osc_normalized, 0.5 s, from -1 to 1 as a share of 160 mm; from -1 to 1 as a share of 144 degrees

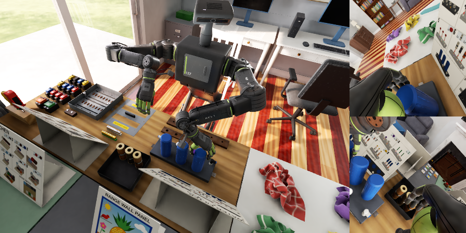R 428 -118 268, 0 -1 -100, 97 26 0, 53, tips 15 13 124, 21 81 125, 4 80 125, -12 81 122, -28 83 109. L 494 205 163, 0 0 -100, 20 -98 0, 66, tips 15 -6 125, 21 -88 126, 4 -87 126, -13 -88 121, -27 -90 109. Base. Camera 966 264 891, -63 -28 -72, -45 89 5

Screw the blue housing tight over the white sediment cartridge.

[-0.001, 0.001, 0.001, 0.000, 0.000, 0.000, -0.10, 0.000, 0.000, 0.000, 0.000, 0.000, 0.000, 0.000, 0.000, 0.000, 0.000, 0.000, 0.000, 0.000, 0.000, 0.000, 0.000, 0.007, 0.005, 0.000, -0.002, 0.037, -0.36, 0.000, -0.006, 0.000, 0.000, 0.000, 0.000, 0.000, 0.018, 0.000, 0.000, 0.016, 0.000, 0.000, 0.006, 0.000, 0.000, 0.000, 0.000]
